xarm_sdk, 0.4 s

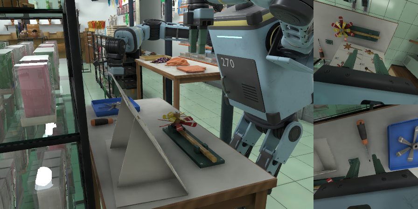R 584 -222 145, 7 1 -100, 4 -100 -1, 38. L 386 176 359, 1 1 -100, 2 100 1, 48. Base. Camera 800 932 432, -32 -90 -29, -94 34 -2
right.set_servo_cartesian([584.1, -222.5, 145.3, -179.6, -3.8, 2.0])
right.set_gripper_position(290)
left.set_servo_cartesian([385.6, 175.8, 359.4, 179.3, 0.8, 178.8])
left.set_gripper_position(371)
base.move(0.0, 0.0, 0.0)

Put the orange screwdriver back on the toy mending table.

finish()
